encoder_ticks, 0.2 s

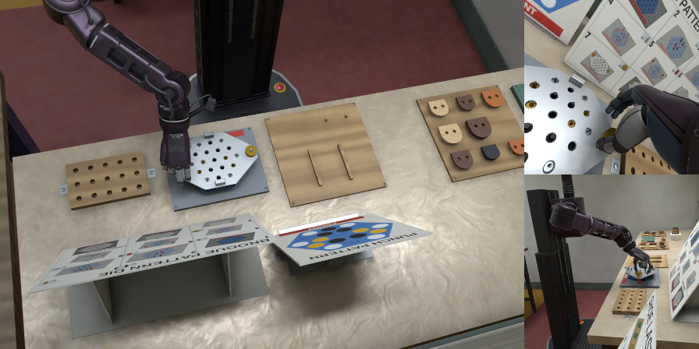R joints 93 72 -117 117 39 -55 80, 471 -300 866, 0 0 -100, 97 -22 0, 38, tips 10 11 104, 20 62 105, 5 62 105, -8 33 55, -18 32 50. Torso joints 643. Base. Camera 965 -361 1908, -38 20 -90, 29 95 9
3105,2863,716,3383,2497,1420,2960,38,10,11,104,20,62,105,5,62,105,-8,33,55,-18,32,50,643,0,0,2048

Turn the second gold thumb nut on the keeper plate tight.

3091,2904,718,3473,2450,1376,3000,31,15,19,104,20,61,105,5,62,105,-8,33,55,-18,32,50,643,0,0,2048
